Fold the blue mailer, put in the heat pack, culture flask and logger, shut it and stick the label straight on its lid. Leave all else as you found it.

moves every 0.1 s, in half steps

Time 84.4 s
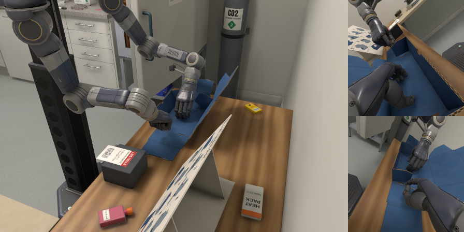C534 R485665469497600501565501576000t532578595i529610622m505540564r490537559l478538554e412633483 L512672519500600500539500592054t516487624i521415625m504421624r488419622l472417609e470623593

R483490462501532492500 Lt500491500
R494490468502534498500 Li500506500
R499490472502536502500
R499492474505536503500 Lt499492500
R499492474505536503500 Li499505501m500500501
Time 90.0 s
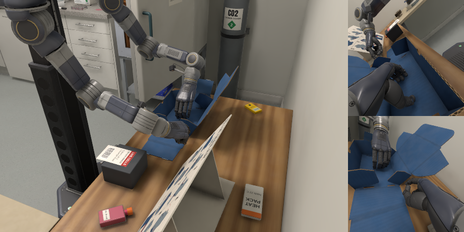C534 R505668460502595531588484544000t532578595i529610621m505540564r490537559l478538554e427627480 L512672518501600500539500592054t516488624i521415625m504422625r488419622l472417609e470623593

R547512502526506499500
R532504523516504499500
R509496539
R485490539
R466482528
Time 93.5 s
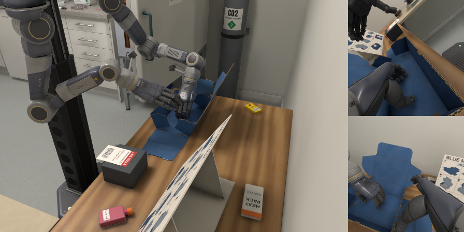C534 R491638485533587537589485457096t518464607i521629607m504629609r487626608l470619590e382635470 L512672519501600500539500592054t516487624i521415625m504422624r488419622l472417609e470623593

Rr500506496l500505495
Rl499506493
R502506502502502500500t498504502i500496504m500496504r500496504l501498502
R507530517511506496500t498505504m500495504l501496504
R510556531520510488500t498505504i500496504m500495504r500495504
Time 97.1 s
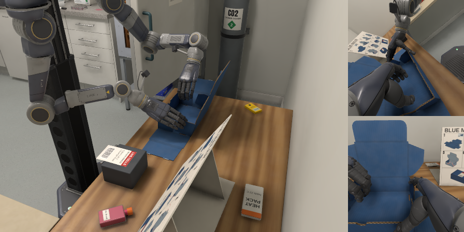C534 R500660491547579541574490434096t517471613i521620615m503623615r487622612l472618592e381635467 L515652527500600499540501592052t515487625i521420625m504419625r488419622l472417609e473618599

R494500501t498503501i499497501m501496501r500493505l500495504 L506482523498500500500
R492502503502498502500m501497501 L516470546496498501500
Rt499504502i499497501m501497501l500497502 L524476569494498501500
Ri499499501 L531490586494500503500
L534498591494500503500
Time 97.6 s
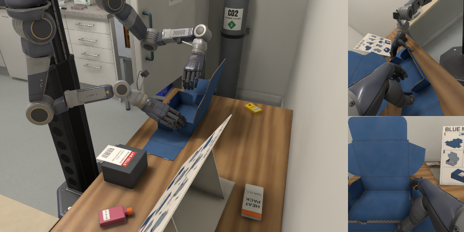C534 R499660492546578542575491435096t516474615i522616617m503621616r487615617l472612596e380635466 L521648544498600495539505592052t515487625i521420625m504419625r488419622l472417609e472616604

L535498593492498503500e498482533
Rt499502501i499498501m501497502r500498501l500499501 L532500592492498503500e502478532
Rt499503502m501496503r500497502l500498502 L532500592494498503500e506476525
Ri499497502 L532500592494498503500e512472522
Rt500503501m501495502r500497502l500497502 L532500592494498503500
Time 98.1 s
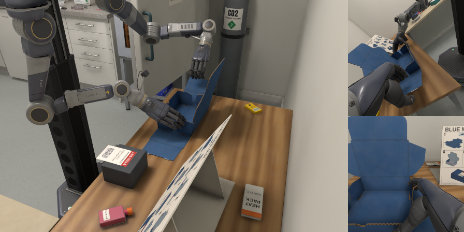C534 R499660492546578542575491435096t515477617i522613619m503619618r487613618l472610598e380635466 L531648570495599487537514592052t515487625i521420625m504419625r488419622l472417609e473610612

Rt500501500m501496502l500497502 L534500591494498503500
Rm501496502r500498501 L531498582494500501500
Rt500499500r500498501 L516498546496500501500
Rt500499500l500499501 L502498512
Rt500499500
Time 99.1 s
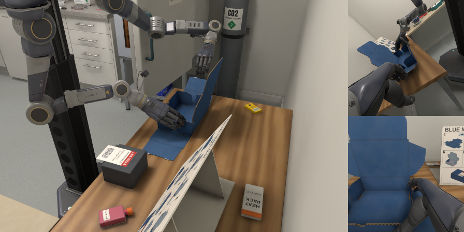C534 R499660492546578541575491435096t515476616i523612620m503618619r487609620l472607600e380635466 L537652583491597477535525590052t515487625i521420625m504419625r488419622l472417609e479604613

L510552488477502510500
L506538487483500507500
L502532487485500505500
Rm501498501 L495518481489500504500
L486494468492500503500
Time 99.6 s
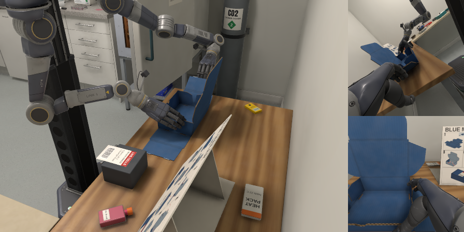C534 R499660492546578542575491435096t515475616i523612620m503617619r487609620l472607600e380635466 L538661577485591462534541585052t515487625i521420625m504419625r488419622l472417609e490599602

L479480461
L474470454e448544527
L471460442504498497500
L468458433
L465460427500500500500
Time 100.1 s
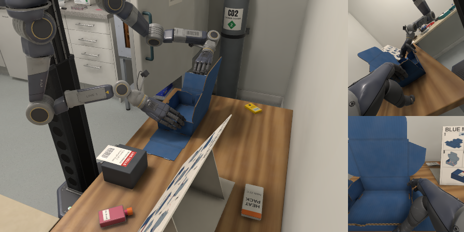C534 R499660492546579542575491435096t515475616i522612620m503618619r487609620l472607600e380635466 L531651562486592463534539585052t515487625i521420625m504419625r488419622l472417609e477611607

L464472423496500503500
L464486421492500503500
L466500425487500504500m499500500e480526479
L467512429483500505500
L475514448485500505500
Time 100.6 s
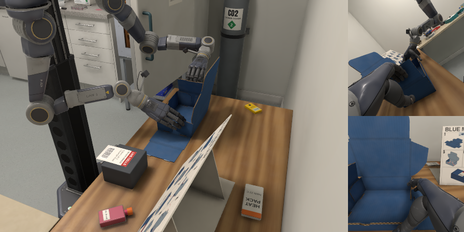C534 R499661491546579541575491434096t515476616i522612620m501619619r487609620l472607600e380635466 L522650542482587454532549581051t515487625i521420625m504421625r488419622l472417609e470619601

Rt500497498i499509494m502503497r500513491l500512490 L488508476
Rt499497498i498510493m503503497r500508495l501508494 L497502494498500500500i500498501m500498500
Rt499497497i498511492m504503496r500509494l500507494
Rt500499498i498507494m504500498r500505497l500503497
Rt501500499i498505496m505498499 L498500498500500500500
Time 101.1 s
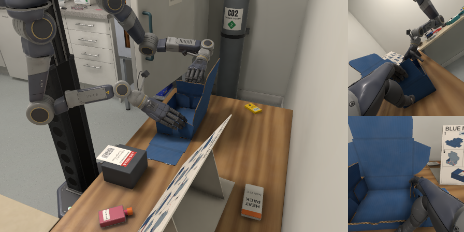C534 R499661492546579542575491434096t514473614i522623612m502625613r487621613l472616594e380635466 L521651540481586452532552580052t515487625i521419626m504419625r488419622l472417609e469621600

R498498500i497503498m505497501 Li500499500m501499500
Rt501498499
Ri497501500m504497502
Ri497499501m503497503 Li500501500
R498502498500502500500
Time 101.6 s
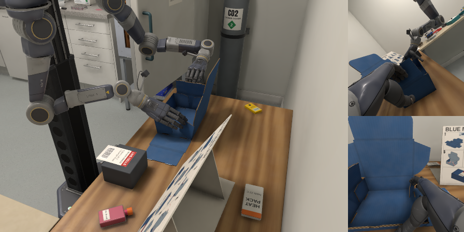C534 R499660492546578542575491434096t514473614i522624612m505623615r487623612l472617593e380635467 L521651540481586452532552580052t515487625i521419626m504419625r488419622l472417609e469621600

R504502497501514504500i496498502m502496503
R508504499499526508500i496498502
R509508505499532508500i495498501m501497501
R506510511501534508500 L497500494m499500500
R503510518503534508500t501499500i495499500 L487506474498498500500
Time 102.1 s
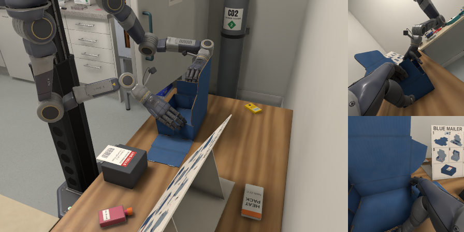C534 R502661493551581529556493418096t514472614i523623614m505623615r487623612l472617592e386636472 L521651539481585452531552580052t515487625i521420626m504419625r488419622l472417609e469621600

R502510520505532505500t502499500i495498500m501497501 L478514453498496500500
R500508512505520503500i494497501 L483524448508496497500
Rm501495502 L490532455521500492500i500497500
Rl499502498 L496532466530502489500
Rm501494502 L500532478534500488500i500497500
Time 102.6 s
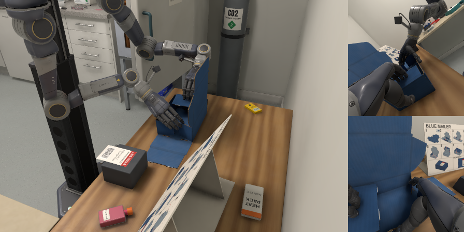C534 R502662495553581524547495412096t515472614i521619615m504623615r487623612l472617592e390636476 L519659529487593465533537587052t515487625i521419625m503419625r488419622l472417609e467623596

Ri496501499l500501499 L504530487534500486500i500499500m501500501e513492504
Rl500501499 L502528489532500486500m501501501e513490504
Ri496502498 L501518494521498492500i500501500
Li500502500m500502500
Rt501501499i496503498m502494502 L500502502502500498500m500502500
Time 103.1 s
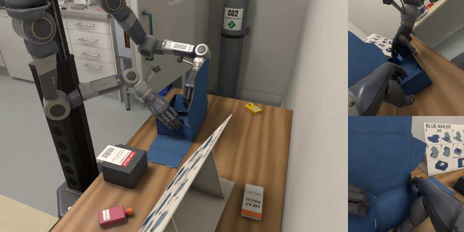C534 R502662495553581524547495412096t516472614i521619615m504623615r487623612l472618591e391636477 L519663528494598483535518592053t515487625i521418625m504418626r488419622l472417609e469622596

Li499502500
Rt500500499 Lm500502500
Ri496503498 Li499502500
Rt500495497 Lm499502500
Rt501498499i496504498 Li500503500
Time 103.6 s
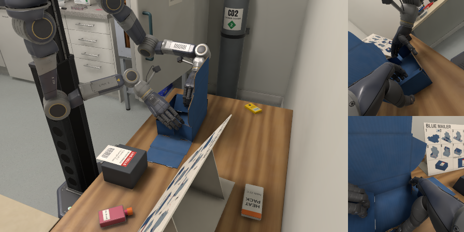C534 R502662495553581524547495412096t514471613i521620615m503623615r487623612l472618591e391636477 L520664528494598483535518592052t515487625i520419625m504419626r488419622l472417609e469622596

Rm503493503 Lt500495500i500501500m500501500r500505500l500505500
Li501500500
Ri496504497 Lr500505500l500505500
Rt501501501 Lt500495500m500500499r500500499l500505500
Ri496505497 Lt500495500l500505500
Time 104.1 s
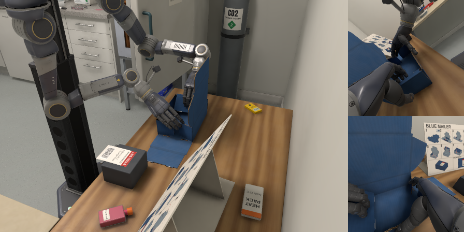C534 R502662495553581524547495412096t515472614i521620615m503623615r487623612l472618591e391636477 L520664528494598483535518592046t515480625i521419625m504419625r487422622l472424609e469622596

Rt501501500 Ll500505500
Lt500495500m500500501l500505500
Ri496506497m503492503 Lt500495500m500500501l500505500
Ri496506496 Lt500495499l500505500
Rt501498499 Lt500495500l500505500
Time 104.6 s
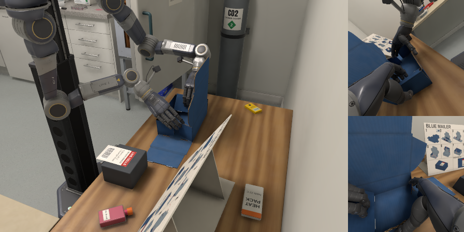C534 R502662495553581524547495412096t513473614i521620615m503623615r487623612l472618591e391636477 L520664528494598483535518592040t515473624i521418625m504418626r487421621l472431609e469622596

Rm504492503 Lt500496500l501500500
hold
Rm504491503 Lt500496500l500499500
Ri496507495
Lt500501500l500496500
R498502498502500502500 Lt500494498i500504500m500503499l500491500
hold
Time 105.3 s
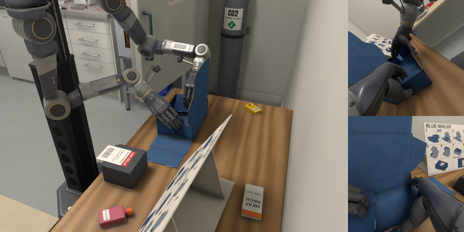C534 R502662495553582524547495412096t514472614i521620615m504623615r487623612l472618591e391636477 L520664528494598483535518592036t515470625i521418625m504418626r487421621l472427609e469622596

Ri495508495 L498500498502500500500t500493498i500505500l500496500
L498500498504500499500m500503500
L498502498504502499500t501493498i500505500
Ri495508495m504490504 L500504498506502497500t501492498
L500504498508502497500t501492497i500505499r500501500
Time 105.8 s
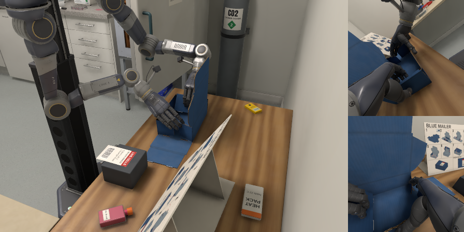C534 R502662495553582524547495412096t514472614i521621615m504623615r487623612l472618591e391636477 L520664528495599486536514592031t516467624i521421626m504420625r487422621l472423609e470621596

L497504496506502497500t500492497i499505499m500503499
L497504496506502497500t500491497i499506499
R494502491500492502500m504489504 L499506496506502497500t500491498r500501500
R485500472495470509500l500501499 L499506496506502499500t501490498i500506500m500502500
R478498455492452514500i494508494 L499506496508502499500t501491497i500506499m500502500r500502500
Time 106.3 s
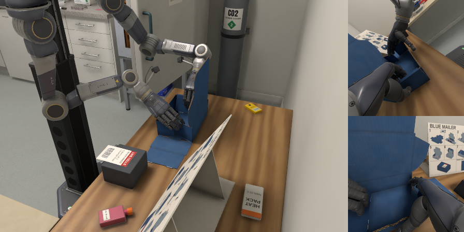C534 R500662493547584527556495417096t514472614i522621614m504622616r487623612l471618591e388636474 L520665528497600492538509592023t516462622i521423625m504423624r488423621l472423609e471621596

R475498450492446514500m504490503 L499506496508502497500t501492497i500508499m500504500
R476492454492450514500 L500504498506502497500t500492498i500509499r500502500
R482478465490462512500i494507495 L498504498506502497500t500493498i500509499m500503500r500502500l500501500
R490458477490474510500m504493501l500499501 L500506500506502497500t500491497i500510498r500502500
R496432491491488508500i494505497m504497500 L500508500506500497500t500489496i500511498m500504499r500502500
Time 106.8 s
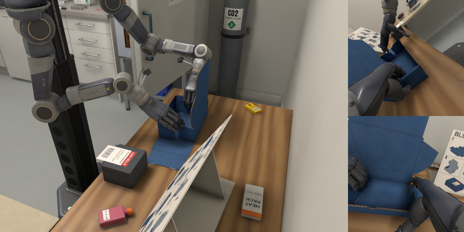C534 R494657483524591533584497446096t514472613i518628610m506613618r487623612l471619591e385636473 L521666528499600497539503592018t516459622i521425625m504426625r488426621l472423609e473620595

R498430498i501495503m499506498 L500510500506500499500t500488496i500512498r500502500l500501500
R498460500496500501500i502493504m498509497 Lt500487495r500502500
R500490500498500500500i503493504m498508498 Lt500486495i500513498m500504499r500502500l500501500
Ri502497502 Lt500485494r500503500l500501500
Lt500484493i500514497m500505499
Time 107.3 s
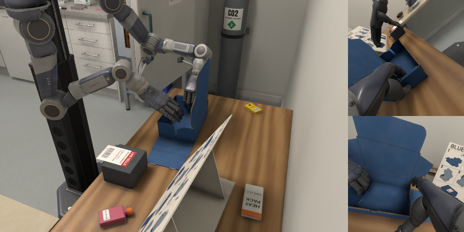C534 R494648483522593531585497448096t514472614i521622614m504622616r487623612l471618591e390636477 L521666527500600499539501592017t516458622i521426625m504426624r488428621l472425609e474620595

hold
Lt500482492i499515497m500506499r500503499l500501500
hold
Lt500480491i499516496r500504499l500502500
R498498500
Lt501479490i500518496m500507498l500502500
Lt501478489l500502500
R498500500 Lt501477489i500518496
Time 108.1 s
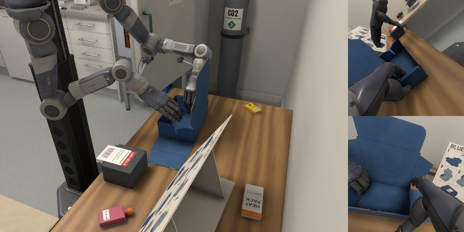C534 R494648483522593531585497448096t514472614i521622614m504622616r487623612l471618591e390636477 L521666528500600499540501592016t516458622i521427624m504427624r487429621l472428609e474620595

Lt501476488i500519496m500507498r501504499
Rt501503502i500498502m500497502r500497502l500498502
R501492504494490499500t501509506i500489507m500489507r500488508l501490508 Lt501474487i499520495m501508498
R504482511487476496500t500512507i500488508m500488508r500487508l501489509
R505478515484470493500i500487508m500488507r500487507l500489508 Lt501472485i499521494
R505478515484470493500t500506504i500488506m500488504r500487503l500490506
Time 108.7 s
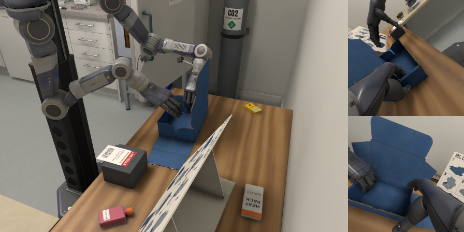C534 R495645485520594527592491461096t515483620i521610622m504610624r487610620l472607600e391636477 L521666528499600499540501592016t516458622i521427625m505428624r488429621l472428609e474620595

R504478522484470493500i500487504m500488502r500489502l500490506
R505480530484472491500t500503502i500488502m500489501r500488501
R504488544486480490500t500510502i500488500m500488500r500487500 Lt501473486m500509497r500504499
R500496555490490488500t500513502i500491499m500489499r500488500l501494503
R498506559494500487500t500514502i500490500m500489500r500488500l501490503
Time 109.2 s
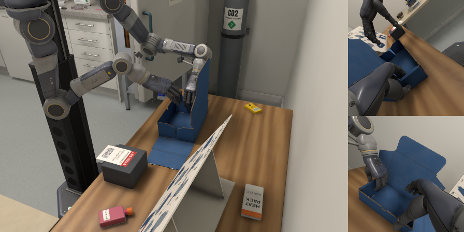C534 R496641495524595518596479483083t515493624i521591626m504591625r488590621l472597606e391636477 L521666528499600499540501592015t516458622i521427625m504428624r488430621l472428609e474620595

R499510561498506488500t500511500i500490500m500489500r500495500l500490503
R497510562498508488500t500508499i500495500m500495500r500495500l500491501
R497510562498508488500t500509500i500496500m500496500r500497500l500494500
R497510562500508488500i501500500m500499500r500497500
R497510562500510488500t500507500i500494500m500496500
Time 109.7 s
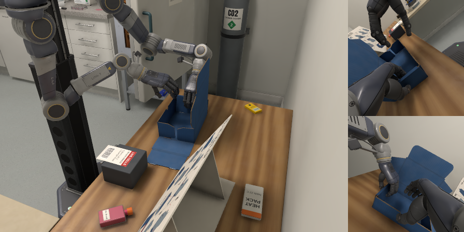C534 R496644512536592514592467477058t515508625i521582626m504581625r488582622l473583609e390636475 L521666528499600499540501592015t516458622i521427624m504428624r488430621l472428609e474620595

R499510561498510488500t500499500i500498500m500499500 Lt500474487r500505499
R498510559498508490500t500503500i500499500
R497508539499504494500t501511499i500496499m500498499
R498502514499502496500t500501500i500501500m500501500
Rt500500499m500501500
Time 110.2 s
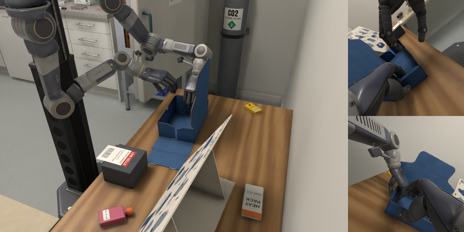C534 R496646524544589510587460472046t515517624i521577625m504579625r488581622l473583609e392636478 L521666528499600499540501592015t516458622i520427624m504428624r487430621l472428609e474619595

Rt500497500
Rt500499500
hold
hold
R499502496
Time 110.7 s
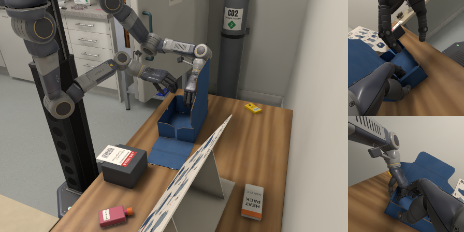C534 R496646524544589510587460472052t515513624i521580626m504581625r488581622l473583609e392636478 L521666528499600499540501592015t516458622i520428624m504428624r487430621l472428609e474619595

hold
hold
L500506502
L500504502
L500504500
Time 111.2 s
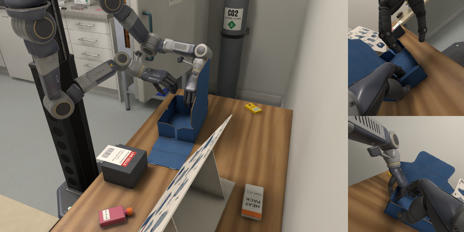C534 R496646524544589510587460472052t515513624i521580626m504581625r488581622l473583609e392636478 L521666528499600499540501592013t516457622i520428624m504429624r487431621l472428609e474620595

L500504500502500498500m500508497r501505499l500502500
hold
hold
Li500519495m500507498r500505499l500499500
hold
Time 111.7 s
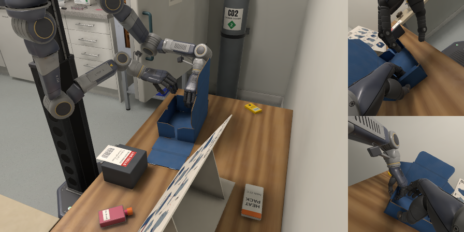C534 R496646524544589510587460472052t515513624i521580626m504581625r488581622l473583609e392636478 L521666528500600500540500592010t515456622i521431624m504431623r488433621l472430609e474620595

hold
Lt501475488m500506498r500504499l500502500
hold
Li500516495m500506499r501505498
Li500517495l500502500
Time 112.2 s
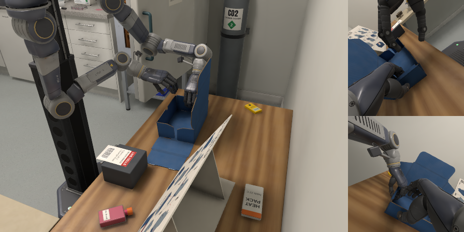C534 R496646524544589510587460472052t515513624i521580626m504581625r488581622l473583609e392636478 L521666528500600500540500592003t515453621i521434624m504434622r488435620l472431609e474620595

R502504510 Lt500483492i500513496m501505499
R515516538500496500500e512498532 Lt500489496i500509498m501502499r500502499
R523530551 Lt500494498i500505499m501500500l500499500
R515542538 Lt500496499i500503500m500499501r499500500
R507542517500498500500 Lt500498499i500502500m500499501r500499501
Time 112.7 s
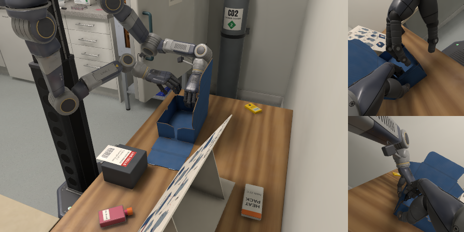C534 R500652532544589511588460474052t515513624i521580626m504581625r488581622l473583609e395636484 L521666528500600500540500592005t515454622i522433624m505433623r488435620l472431609e474620595

R501534504 Lr500499501l500501500
R498524498 Lt500499500l500501500
R495522497 Lt500499500i500502500m500499501r500499501
R497528496500500502500 Lt500499500l500501500
R497532494m499498502 Li499501500
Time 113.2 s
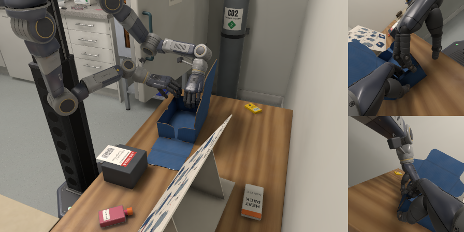C534 R500657533546588511587458475054t515513624i521580626m505583623r488581622l473583609e395636483 L521666528500600500540500592008t514456623i522433625m504432625r488433621l472432609e474620595

R499532492m499496503 Lr500501500
R499530492 Lt501498500
Rm499494503 Ll500501500
Rm498493503
Rm498492503 Li500502500m500501500
Rm498492503 Lt501497499l500501500
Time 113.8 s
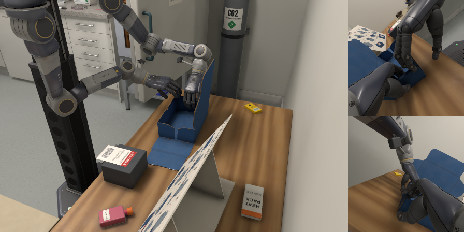C534 R500657533548587511586456475054t515513624i521580626m504584625r488581622l473583609e394636482 L521666528501600500540500592008t515456623i521433625m504432625r488434621l472434609e474620595

Rm498491503
Li500503499m500501500
Rm499490502 Ll500501500
L502502498
Rm499490501
Rm499489501
hold
Rm499488501
R501530492m499488500 Lt501495499r500501500
R501496492 Lt502486494i500508498m500503499r500502500
R501456492m499487500 Lt504475488i500514496m500506498r500503499l500501500
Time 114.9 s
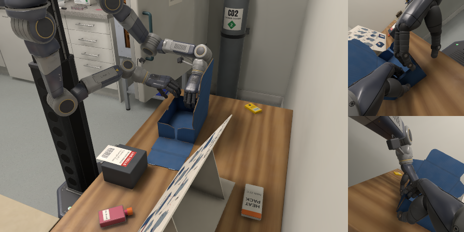C534 R500655532545589510587458475049t515513624i521580626m503575626r488581622l473583609e394636482 L521666528500600500540500592005t515454623i521434625m504434625r488435622l472435609e474620595

R499450496m499491499 Lt504472484i499517494m500508497r500504499
R496472499m500505499 Lt504473485r500505499
Rm501509500 L498498513t503474486r500504499
Rm501509500 L499498529r500505499
L499500539
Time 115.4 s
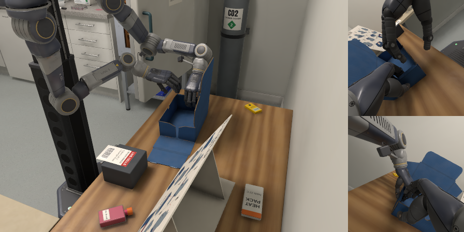C534 R500650532544589511588460475052t515513625i521580626m504579626r488581622l473583609e395636484 L521666532500600500540500592003t515453623i520434625m504434624r487436621l472436609e473620596

L499500539i500518494
L499500539
L498500537
L498500525
hold
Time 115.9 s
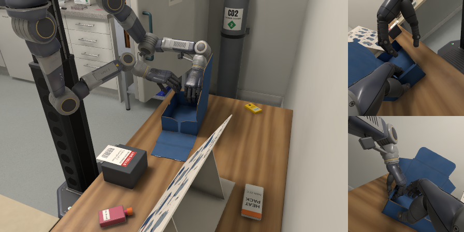C534 R500650532544589511588460475052t515513625i521580626m504580626r488581622l473583609e395636484 L522667541500600500540500592003t516453623i521434625m504435624r487437621l472436609e469621600

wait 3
Lt503475486r501505498
R498498500
hold
R496498501
hold
Lt502475487r500504499
R497498496 Lt501479489i500515495r500503499
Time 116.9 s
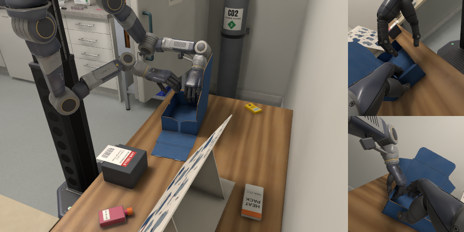C534 R500650532544589511588460475052t515513625i521580626m504580626r488581622l473583609e395636484 L522667541500600500540500592003t516453623i521434625m504435624r488437621l472436609e469620600

R498490464494484511500 Lt500491496i500506498m500502499r500501500
R497478425486466525500 Lt500501500i500499500m500499500r500499500
R494470406485456531500e509502484 Lt500502500i500498500m500498500r500498500l500498500
R491470402485452531500 Lt500503500i500497500m500497500r500497500l500496500e503496506
R489474400484450525500 Lt500503500i500496500m500496500r500496500l500495500
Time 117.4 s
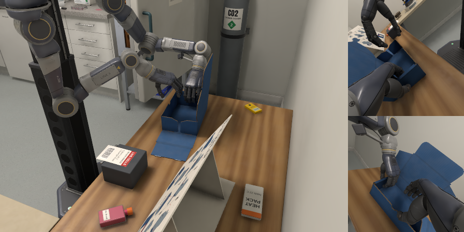C534 R498644510517598510598482511052t515513625i521580626m504580626r488581622l473583609e397636481 L522667541500600500540500592010t516456623i521431625m504432624r487434621l472433609e469620600

R487476401485452521500 L498494500t500520501i500489501m500489501r500490500l500490500
R484484397486456515500 L496460501t499529501i500482501m500482501r500484500l500485500
R481490394490458510500 L496418499i500486501m500486501r500487500l500489500
R479494392491460508500 L492412475500496500500t499515500i500494500m500494500r500493500l500492500
R479496394493460505500 L481432449500492500500t500506500i500502500m500502500
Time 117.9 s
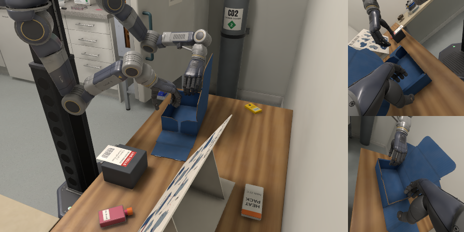C534 R493641481503600504586496551052t515513625i521580626m504580626r488581622l473583609e409634482 L520651537500600500538500593055t515485624i521414626m504416625r487419621l472418610e472618602

R480504396491460506500 L474464423500488500500i500505499e515500481
R482510396489460506500 L470494408500484500500m500503500e509508472
R482518398487462508500 L472534424500488500500i500503500e492518469
R480526398483462509500 L482572454500492500500e477524476
R481534402481462509500 L491590481e473524483
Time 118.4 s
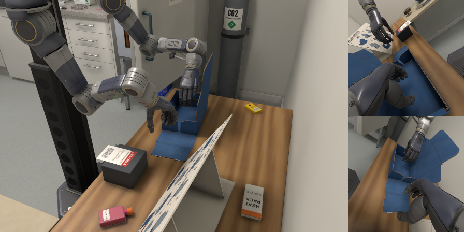C534 R488646452496600492561509578052t515513625i521580626m504580626r488581622l473583609e423629474 L515659519500600501528499596052t515487624i521419626m504419625r487419621l472416610e471621595

R483536405481462509500 L495590497e475520486
R483538405481462509500 L498578500e482514489
R481538406483464509500 L498562500e490510492
R487524437489476506500 L498538500
R496508476
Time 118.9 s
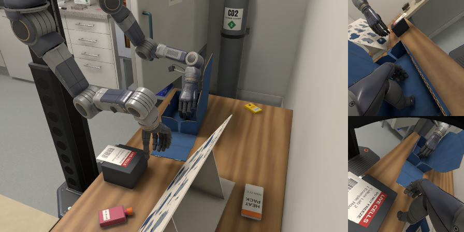C534 R483654430493597478536523591052t515513625i521580626m504580626r488581622l473583609e429625462 L515672519501600499528500596052t515488624i521421625m504421625r487419621l472416610e468624593

Li499498500
R507500503498500500500 Lm500498501
Lt500498501i499497501
Rt510506501i500508500m500502500 Lt500498501m500498501
R500500500t538525496i502524497m500517502r499508501l499502500 Li499497501m500497501
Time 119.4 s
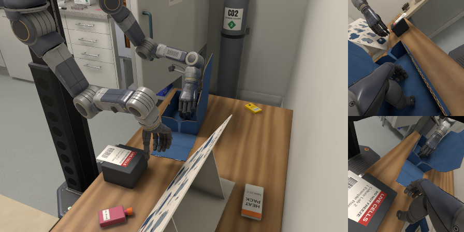C534 R484654430494597477535524590052t521516625i521584626m504582626r488581622l473583609e429625462 L515672519501600500528500596052t515488624i521421625m504421625r487419621l472416610e468624592

Rt553547481i504549484m500542498r498524500l495512497 Lt500497501i499496501
Rt543565463i505551475m500559484r497544491l492524491
Rt508568454i504534479m501549480r496548480l491528485
Rt488549465i502514488r497533482l493524483 Li499496500
Rt491521483i501507492m500511491l496515488 Lt499498500i499495500m499497501
